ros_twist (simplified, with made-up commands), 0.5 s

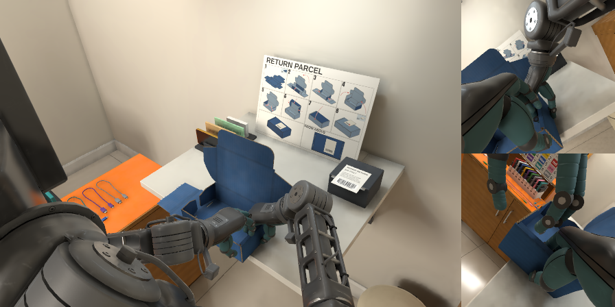R 469 -92 839, 5 9 -99, -18 98 8, 3, tips 18 41 123, 23 60 125, 4 58 121, -11 56 120. L 388 -98 910, 34 1 -94, -94 -1 -34, 47, tips 15 -16 124, 21 -78 125, 4 -78 125, -12 -79 121. Base. Camera 30 -448 1525, 58 57 -58, 66 -74 -8

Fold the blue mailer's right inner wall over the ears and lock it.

right_twist: {linear: {x: 0.000, y: 0.001, z: -0.006}, angular: {x: 0.00, y: -0.01, z: 0.00}}
right_gripper: {position: 0.000}
right_thumb: {thumb_x: -0.002, thumb_y: -0.031, thumb_z: 0.020}
right_index: {index_x: 0.001, index_y: 0.020, index_z: 0.010}
right_middle: {middle_x: -0.001, middle_y: 0.013, middle_z: 0.008}
right_ring: {ring_x: -0.001, ring_y: 0.004, ring_z: 0.002}
left_twist: {linear: {x: 0.011, y: 0.003, z: -0.069}, angular: {x: 0.00, y: 0.00, z: 0.03}}
left_gripper: {position: 0.047}
left_thumb: {thumb_x: 0.000, thumb_y: 0.000, thumb_z: 0.000}
left_index: {index_x: 0.000, index_y: 0.000, index_z: 0.000}
left_middle: {middle_x: 0.000, middle_y: 0.000, middle_z: 0.000}
left_ring: {ring_x: 0.000, ring_y: 0.000, ring_z: 0.000}
cmd_vel: {linear: {x: 0.000, y: 0.000}, angular: {z: 0.000}}
